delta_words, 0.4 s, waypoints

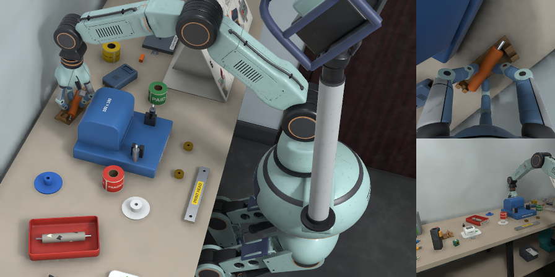R -210 1330 1328, 0 100 0, -99 0 11, 28, tips 0 -22 146, 19 11 146, -19 12 146. Camera 1354, 10 73 68, 99 -13 0

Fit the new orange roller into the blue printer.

R up 8 close 17t500509497i491494496m509495496
